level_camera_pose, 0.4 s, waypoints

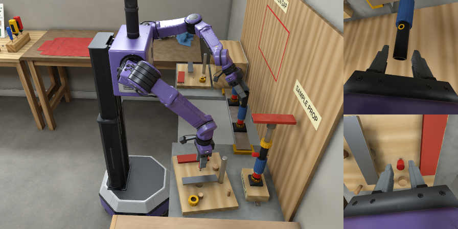R 143 925 880, 0 100 0, -22 0 97, 35. L 373 755 1191, 59 75 -30, 46 0 89, 52. Base. Camera 1808, 1 60 80, 100 -1 0
R536731470500600500478500597035 L593689548559575470546500589052 B500500500

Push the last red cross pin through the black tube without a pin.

R536736470500600500478500597035 L596692546559575470546500589052
